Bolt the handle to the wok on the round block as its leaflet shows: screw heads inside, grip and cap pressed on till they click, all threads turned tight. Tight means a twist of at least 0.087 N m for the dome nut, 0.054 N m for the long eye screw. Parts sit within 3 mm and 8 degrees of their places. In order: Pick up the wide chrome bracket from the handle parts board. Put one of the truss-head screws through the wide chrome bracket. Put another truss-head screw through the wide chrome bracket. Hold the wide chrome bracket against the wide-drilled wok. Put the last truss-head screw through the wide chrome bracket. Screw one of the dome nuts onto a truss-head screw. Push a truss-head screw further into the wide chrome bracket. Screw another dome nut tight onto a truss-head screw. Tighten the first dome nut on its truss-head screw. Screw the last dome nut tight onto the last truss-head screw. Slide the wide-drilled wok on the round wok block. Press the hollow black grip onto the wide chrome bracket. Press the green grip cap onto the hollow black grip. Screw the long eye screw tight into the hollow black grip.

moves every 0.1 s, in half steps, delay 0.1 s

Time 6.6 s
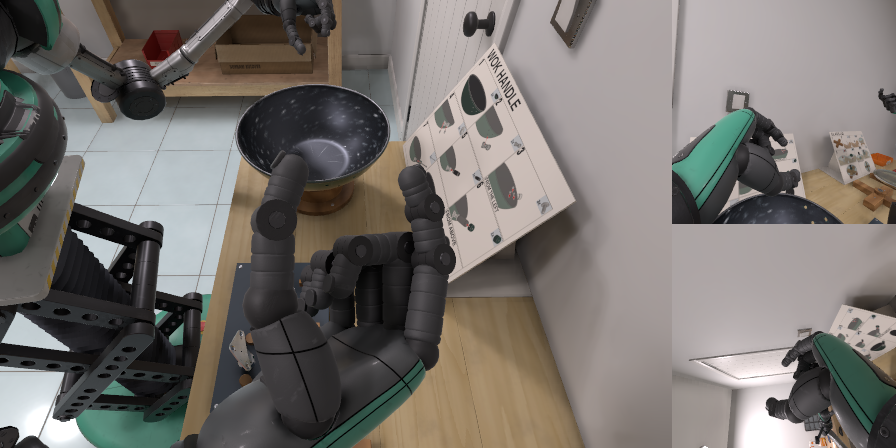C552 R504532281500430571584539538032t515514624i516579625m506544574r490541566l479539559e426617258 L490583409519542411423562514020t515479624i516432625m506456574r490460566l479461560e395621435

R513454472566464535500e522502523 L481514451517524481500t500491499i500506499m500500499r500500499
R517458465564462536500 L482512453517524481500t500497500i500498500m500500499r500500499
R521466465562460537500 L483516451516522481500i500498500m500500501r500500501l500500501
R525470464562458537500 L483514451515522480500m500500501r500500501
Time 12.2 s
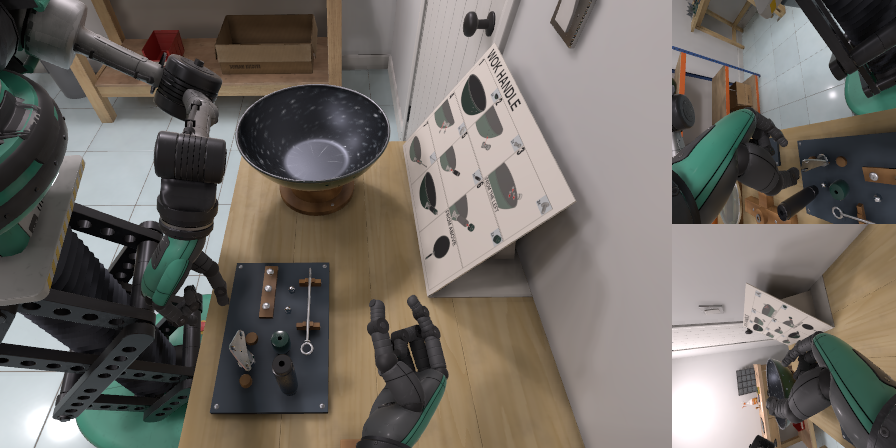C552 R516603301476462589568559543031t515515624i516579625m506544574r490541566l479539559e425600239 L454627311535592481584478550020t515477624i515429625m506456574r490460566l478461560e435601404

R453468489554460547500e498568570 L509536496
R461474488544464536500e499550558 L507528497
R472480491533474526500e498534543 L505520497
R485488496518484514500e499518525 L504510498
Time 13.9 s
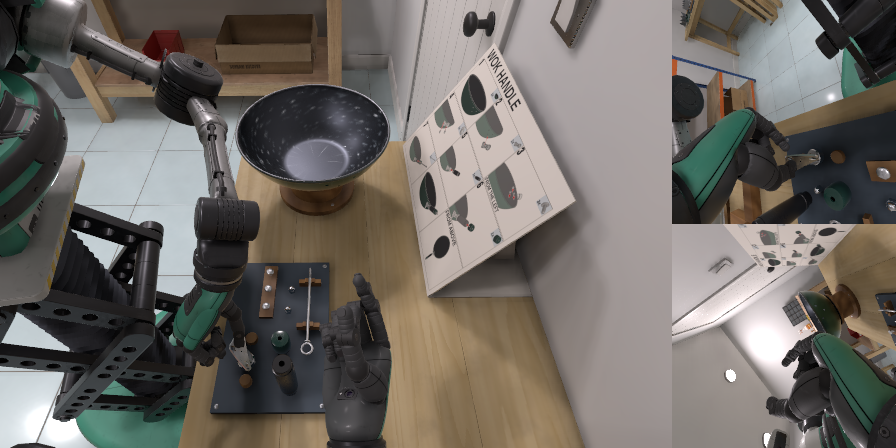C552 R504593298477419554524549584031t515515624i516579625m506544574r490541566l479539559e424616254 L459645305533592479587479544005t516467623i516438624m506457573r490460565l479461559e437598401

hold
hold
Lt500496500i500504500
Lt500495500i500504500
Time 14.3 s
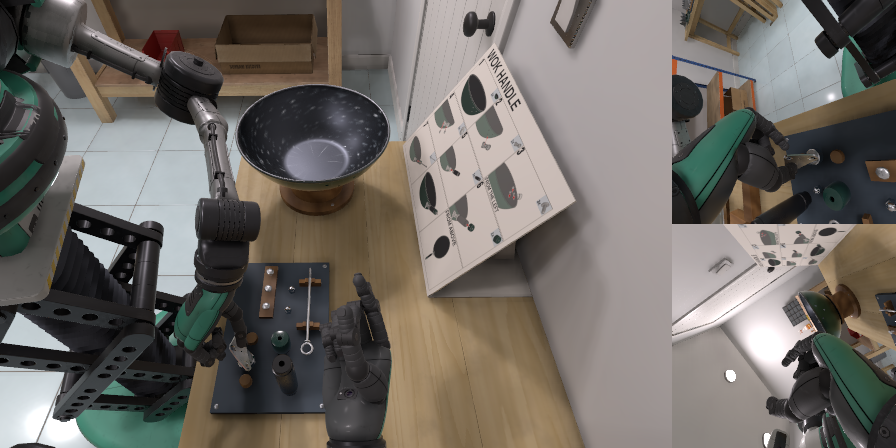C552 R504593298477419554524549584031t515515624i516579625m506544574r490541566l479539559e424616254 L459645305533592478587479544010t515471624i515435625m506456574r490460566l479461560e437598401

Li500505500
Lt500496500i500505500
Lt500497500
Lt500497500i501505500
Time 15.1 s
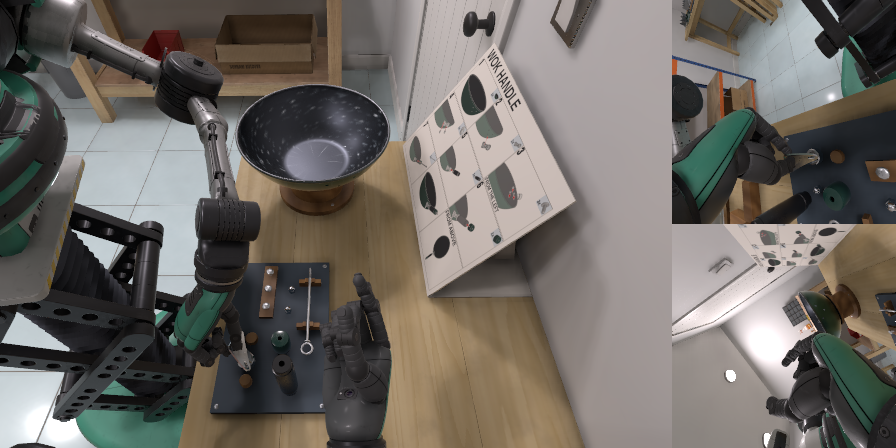C552 R504593298477419554524549584031t515515624i516579625m506544574r490541566l479539559e424616254 L459645305533592478587479544000t515462624i517446626m506456574r490460566l479461560e437598401

Lt501492497i501509496m500500499r500500499l500500499
Lt502484494i503515493m500500497r500500497l500500497
Lt503479491i504518491l501500497
Lt504478490i503515492m500500497r500500497
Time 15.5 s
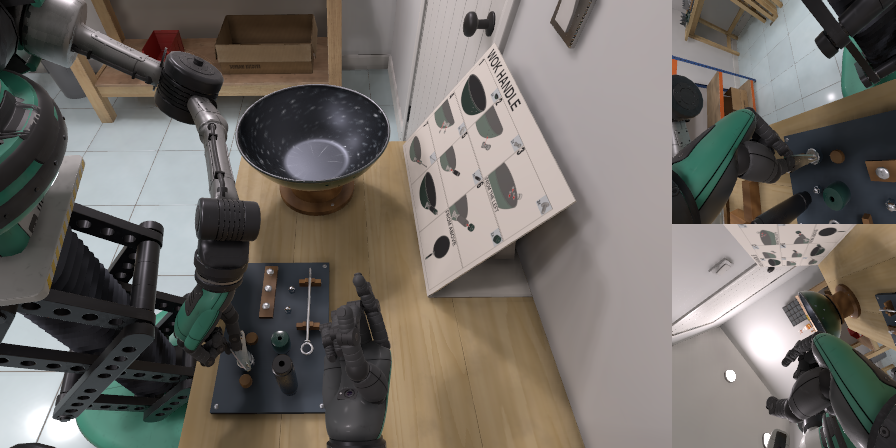C552 R504593298477419554524549584031t515515624i516579625m506544574r490541566l479539559e424616254 L459645305533592478587479544000t514462624i518452625m506456572r490460564l479461558e437598401

Lt505477490m500500497r500500497l501499497
R499498498 L500496500i504517491m500500497
R496496495 L500490500t505480491i504519490m500500497r500500497e508488503
R496494495 L500472500i504520490m500500497r500500497l500500498e517470507
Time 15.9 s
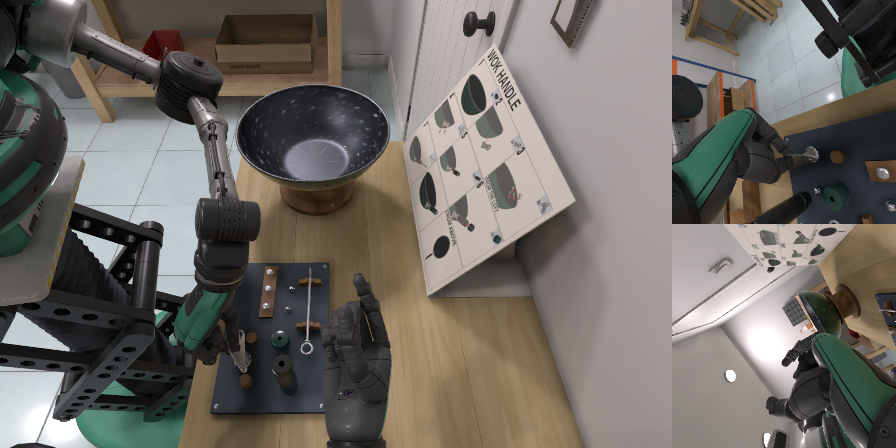C552 R504593297477419554524549584031t515515624i516579625m506544574r490541566l479539559e424616253 L460645305533592478587479544000t514459623i517450625m506456569r490460561l479460555e438597401

R496494495 L500452500t505479490m500500497l500500498e527448509
R496494500 L501426502499502498500t505478490i504520490m500500497r500499497l500500498e533426513
R496496506 L504406505497504495500i504521490m500500497l500499498e535406518
R498496510 L512400512494510487500t505476489i504522488m500499498e527410529
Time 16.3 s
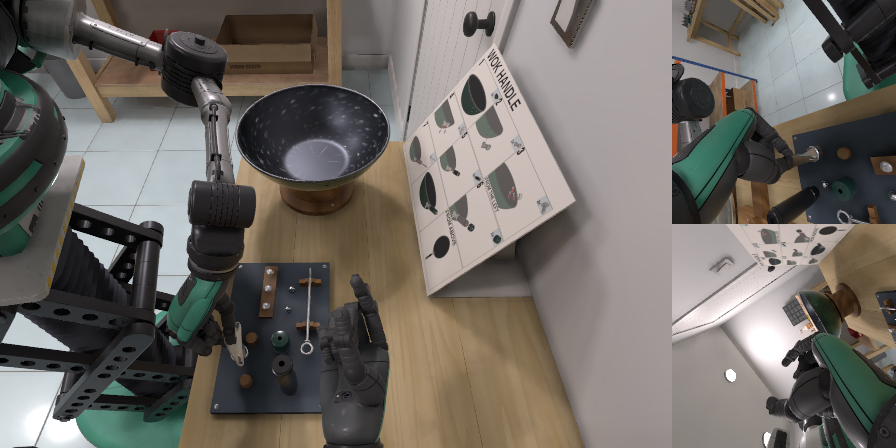C552 R503592297477419554524549584031t515515624i516579625m506544574r490541566l479539559e423616253 L460636305534592478587478544000t514459623i517450625m506456565r490460558l479460553e442588403

R499498512 L521408521489516481500t506475488i505524487m500499498r499499499e515438535
R501500511 L528418526486520476500l500499499e504464540
R501500511 L533426531485522474500i504523488r499498499e498474543
R499498512 L533428531487522473500
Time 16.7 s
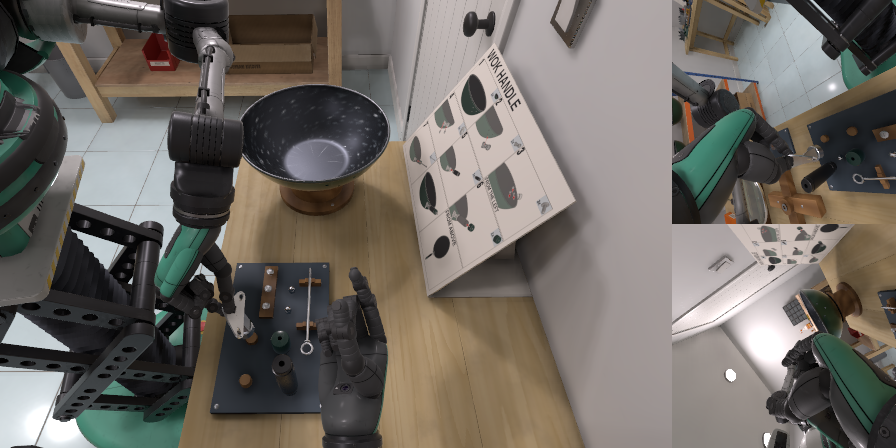C552 R503592299477419554524549584031t515515624i516579625m506544574r490541566l479539559e423616253 L464617309542585468588470537000t514459623i517451624m506455563r490459556l478459551e446574410

R499498512 L532430529487522473500
R498498510 L532432529486522471500
R500498509 L534432528484522472500
R498498510 L534430528484522472500
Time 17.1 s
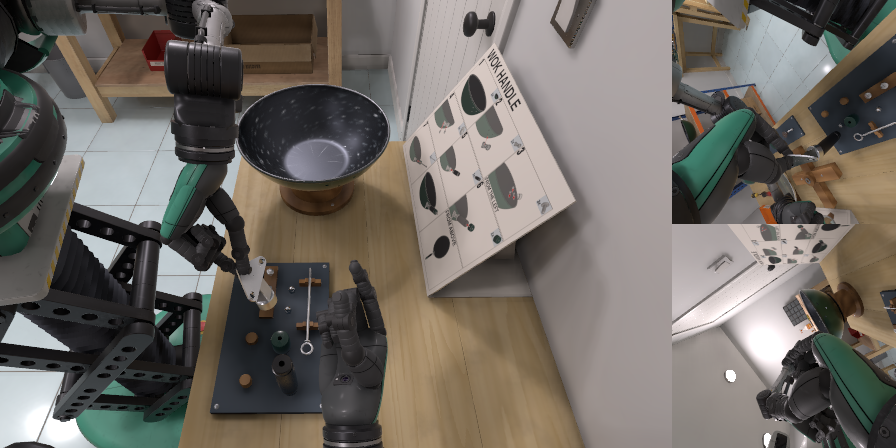C552 R503592301477419554524549584031t515515624i516579625m506544574r490541566l479539559e423616254 L471602314551572453586456526000t514459623i517450625m506455563r490457556l478458550e445570419

R499498512 L534430528487522473500
R499498512 L532432529487522473500
R500498509 L534432530486522471500
R500498509 L534432530484522472500
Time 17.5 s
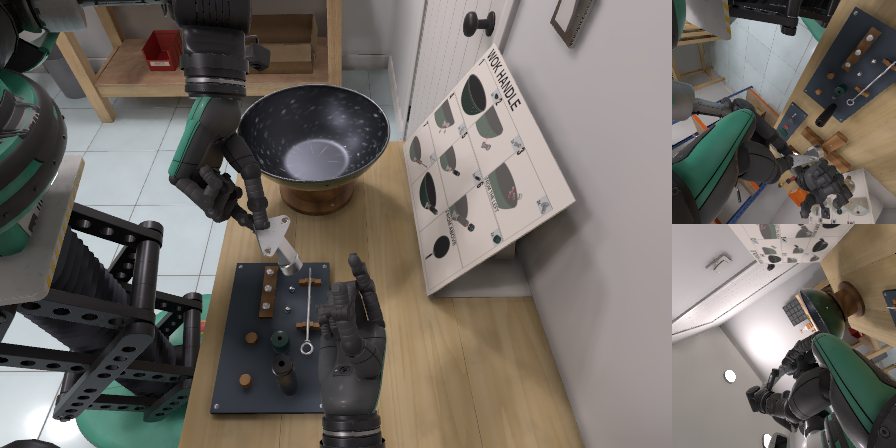C552 R503591304477419554524549584031t515515624i516579625m506544574r490541566l479539559e422617255 L479585320555553435578441518000t514459623i517450625m506455563r490457556l478458550e442568427

R501498511 L534432528484522472500
R499498512 L530440526488520475500
R498498510 L525452519490516480500
R499500507 L517468512494510487500t507474488i504522488
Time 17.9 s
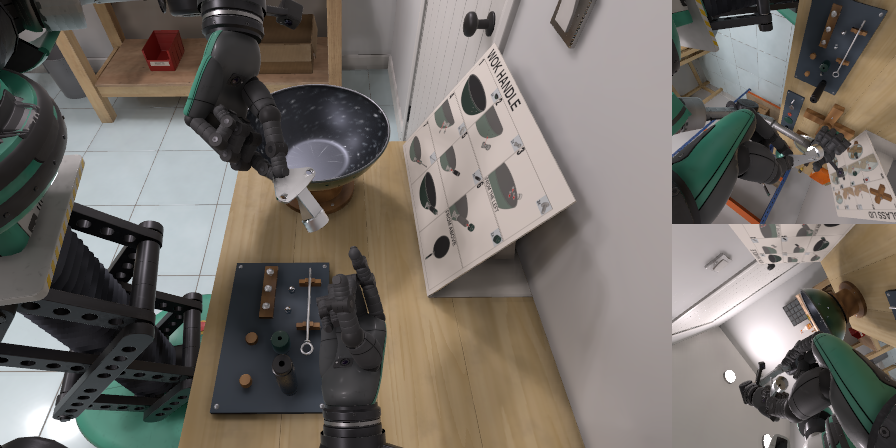C552 R503591305477419554524549584031t515515624i516579625m506544574r490541566l479539559e423617256 L485573325553537424570429513000t514459623i517450625m506455563r490457556l478458550e441567430

hold
hold
L500500500
hold
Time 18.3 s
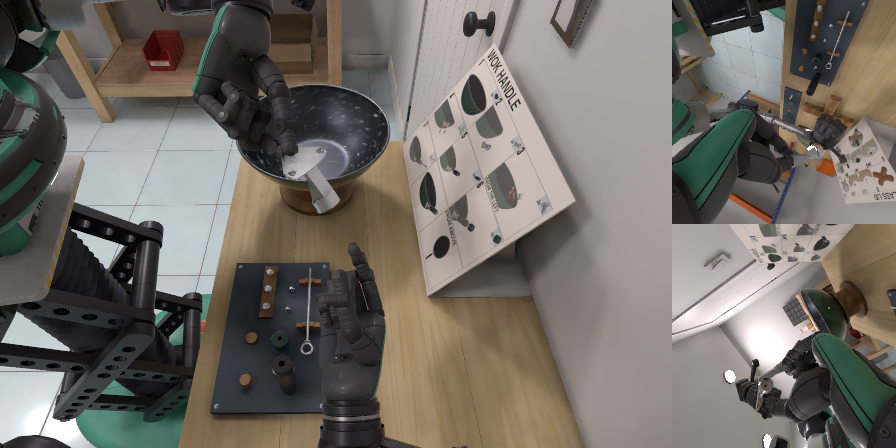C552 R503591306477419554524549584031t515515624i516579625m506544574r490541566l479539559e423617256 L487568326551532420566426512000t514459623i517450625m506455563r490457556l478458550e441567431

R495494507502502504500t500505500i500495500
R488486517505504511500
R475478532511506519500t500501500i500499500e452526510
R466468545517510525500t500507499i500493499m500500499r500500499e433540528
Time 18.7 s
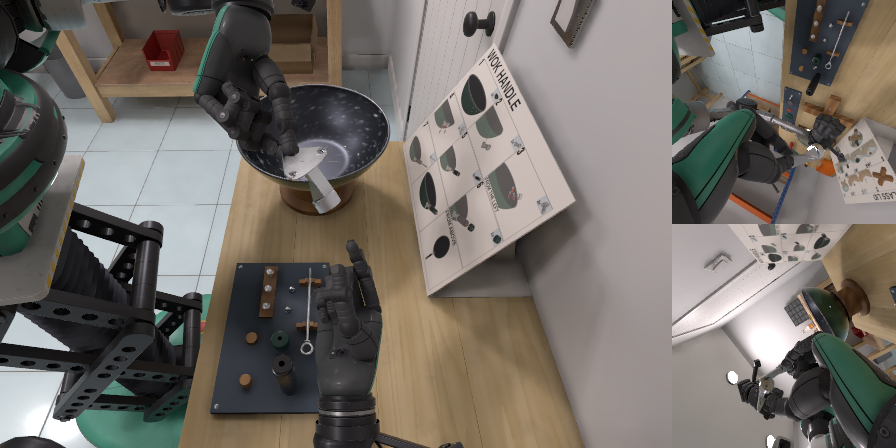C552 R502590308480418553524549584026t515519624i516575625m506544574r490541566l479539559e420618256 L487568326551532420566426512000t514459623i517450625m506455563r490457556l478458550e441567431

R467462547516510524500t500501500i500499500m500499500r500499500e436534528
R479462535510506515500t500506499i500494499m500500499r500500499
R490468520503502507500t500498500i500502500m500500501r500500501
R497478512
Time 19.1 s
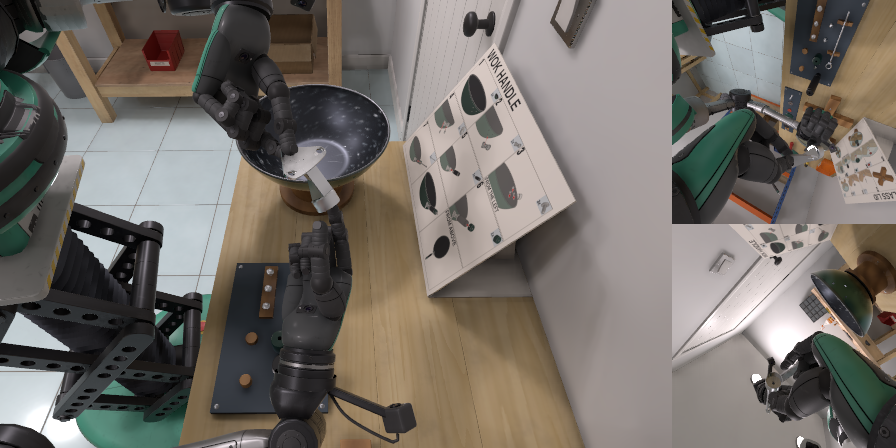C552 R497583316496411546522544587021t515522624i516572625m506543574r490540566l479539559e409624260 L487568326551532420566426512000t514459623i517450625m506455563r490457556l478458550e441567431

R501488506i499503501 Lt508474487
R499494503500500500500
hold
hold
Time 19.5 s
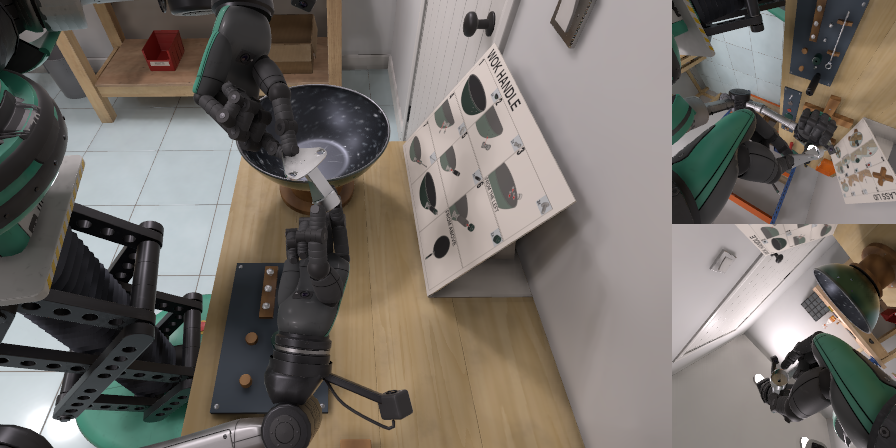C552 R497579318497411546522544587024t515520624i515574626m506544575r490540567l479539559e409624260 L487568326551533420566426512000t515459623i517450625m506455563r490457556l478458550e441567431

Ri500499500
Rt500505501i500494500
hold
Ri500494500
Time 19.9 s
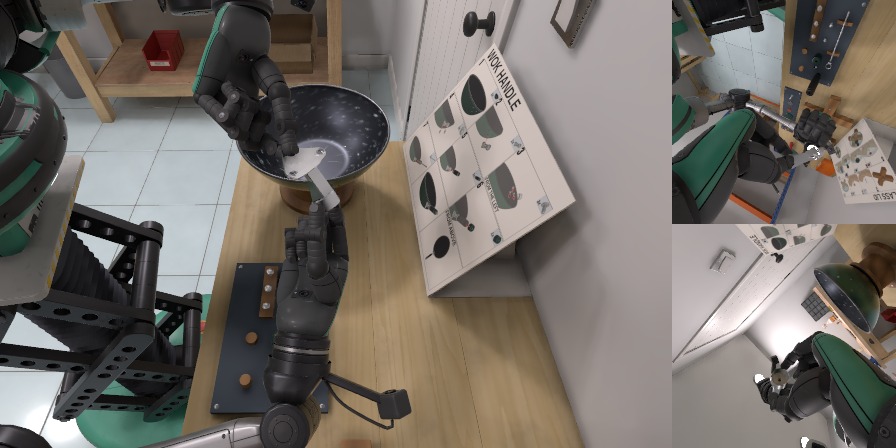C552 R497579318497411546522544587018t515523625i515570626m506544575r490540567l479539559e409624260 L487568326551533420566426512000t515459623i517450625m506455563r490457556l478458550e441567431

Rt500506500i500494500
Rt499506500i500494500
Rt500506500i501493500
Rt500508498i501491498m500500499r500500499
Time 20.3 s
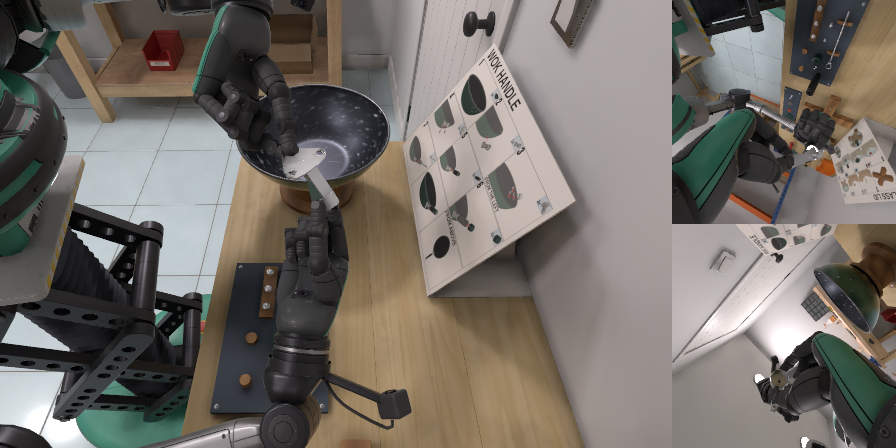C552 R497580318497411546522544587013t515527625i515566626m506544575r490540567l479539559e409624260 L487568326551532420566426512000t515459623i517450625m506455563r490457556l478458550e441567431

Rt502522492i504477491m500500497r500500497l500501498
Rt504535484i506466483l501500497
Rt505538482i507464481m500500497r500500497l501501497
Rt505538483i507464482m500500497r500500497l501501497
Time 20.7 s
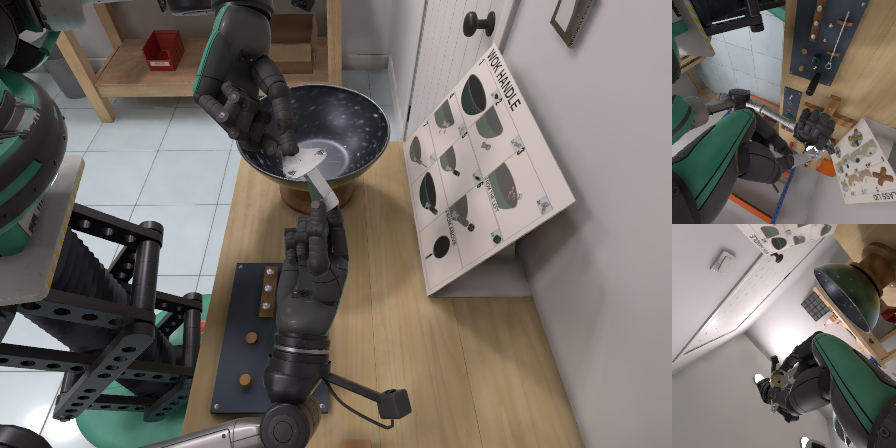C552 R497579318497411546522544587010t515529624i516564625m506544572r490540564l479539557e409624260 L487568326551532420566426512000t515459623i517450625m506455563r490457556l478458550e441567431

Rm500500497r500500497
Rm500500497r500500497l500500498
Rt505538482m500500497r500500497l500500498
hold
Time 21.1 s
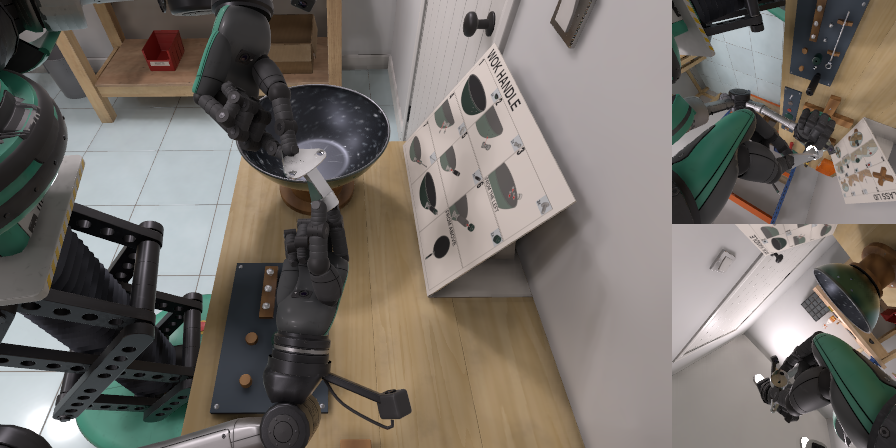C552 R497579318497411546522544587010t515529625i515564625m507544568r490540560l479540554e409624260 L487568326551532420566426512000t515459623i517450625m506455563r490457556l478458550e441567431

Rm500500497r500501497l500501498 Lt504486495i502512495
Lt501500500i500501500
Rt505537483m500500497 Lt500501500i500499500
Rr499501499l500501499 Lt500501500i499499500
